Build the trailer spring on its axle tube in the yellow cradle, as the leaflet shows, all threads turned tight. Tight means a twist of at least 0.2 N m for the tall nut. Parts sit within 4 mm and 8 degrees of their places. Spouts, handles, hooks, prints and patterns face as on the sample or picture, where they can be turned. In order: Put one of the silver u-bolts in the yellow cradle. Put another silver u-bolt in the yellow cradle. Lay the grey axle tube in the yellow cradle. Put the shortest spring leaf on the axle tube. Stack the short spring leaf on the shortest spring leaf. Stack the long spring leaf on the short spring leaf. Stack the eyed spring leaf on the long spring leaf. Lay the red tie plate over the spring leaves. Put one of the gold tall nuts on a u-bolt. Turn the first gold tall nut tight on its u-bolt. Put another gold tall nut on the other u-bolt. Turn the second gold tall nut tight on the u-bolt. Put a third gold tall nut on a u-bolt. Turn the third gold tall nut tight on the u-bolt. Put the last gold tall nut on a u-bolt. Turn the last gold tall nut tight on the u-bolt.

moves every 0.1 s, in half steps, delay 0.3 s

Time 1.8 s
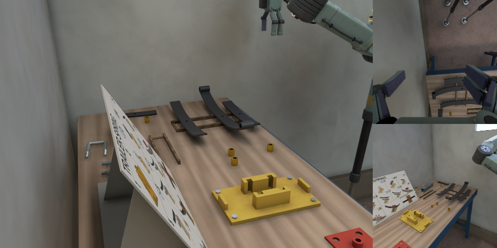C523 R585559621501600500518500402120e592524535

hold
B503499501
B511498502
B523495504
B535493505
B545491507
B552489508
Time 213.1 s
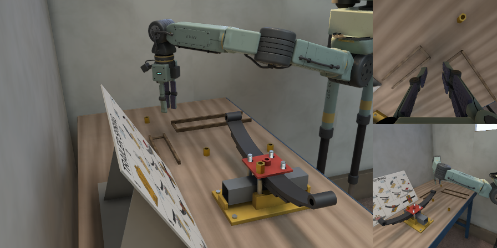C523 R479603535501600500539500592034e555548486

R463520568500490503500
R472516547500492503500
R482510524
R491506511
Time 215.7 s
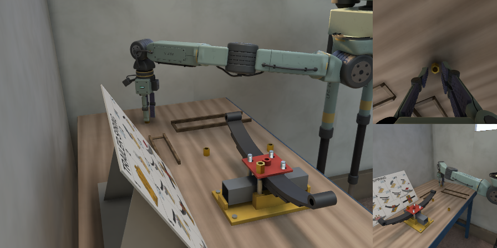C523 R461622562500600500520500598026e541562520

hold
hold
hold
hold
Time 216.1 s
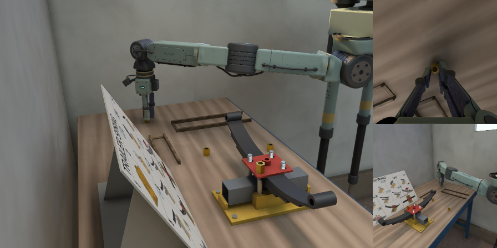C523 R461622562500600500520500598017e541562520

hold
hold
R500486500
R501468498500498500500
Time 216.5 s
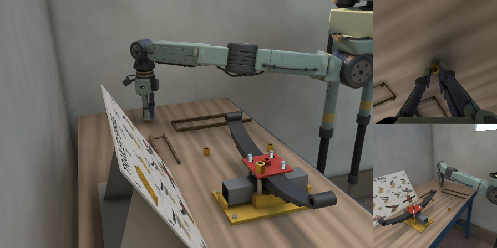C523 R461622562500600500520500598017e541562520

R508440491500494500500
R515420479500486500500
R530414457501468498500
R544416437501452498500
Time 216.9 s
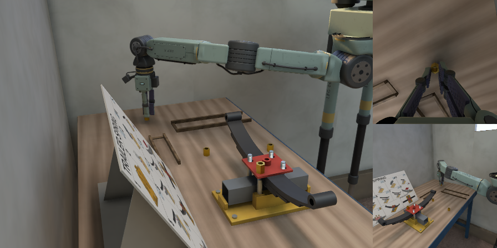C523 R461617562500600500519500598016e541560520

R555428424501442498500
R559440419501436498500
R561454416500432497500
R563462414500432497500
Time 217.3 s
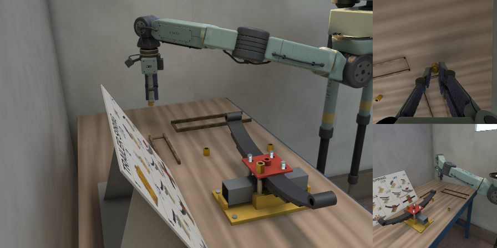C523 R468599551499600500492500600016e545550509

R565466408501432498500e558482411
R564470410501432498500e561490416
R565476408501430498500e562502419
R567478410500432497500e568496427
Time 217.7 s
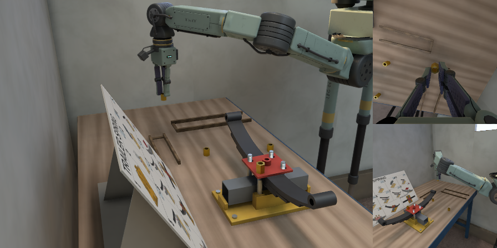C523 R481589533499600500445500584016e557539489

R566480407501432498500e575486434
R568482405503432497500e576494436
R568486405501432498500e574508439
R565490406500432497500
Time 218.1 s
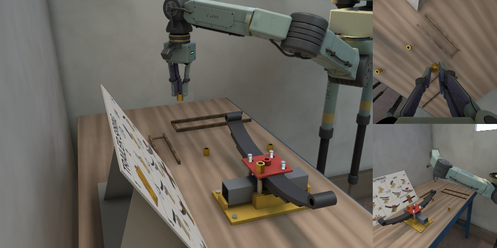C523 R495584514499600500412499547016e571538471

R565492406500432497500
R566492407501432498500
R565494408500434500500e588492469
R565496408500434500500e578516465
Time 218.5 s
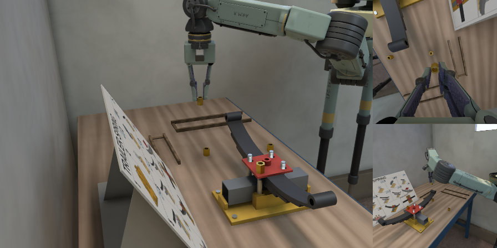C523 R510581493500600500400500498016e589537458

R565498408501434498500e577518470
R566502407501434498500e581504481
R567504405500436497500e581496489
R566506407498444499500e575498494
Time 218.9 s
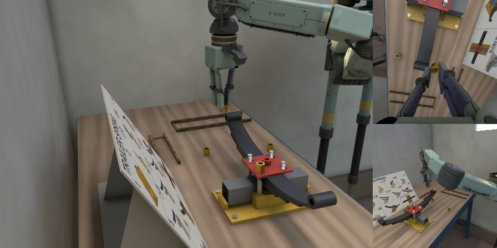C523 R524580473499600500414499450016e608536450

R564510410498456499500
R560516417500470500500
R545522439500484500500
R529524459498492499500
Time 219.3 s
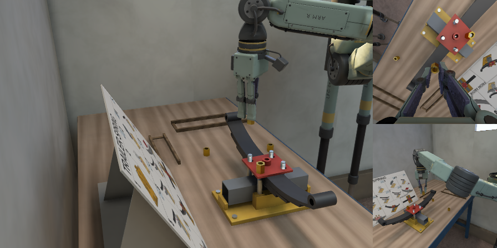C523 R538581453500600500444500417016e625537447

R514520480
R504512493
hold
R499502502
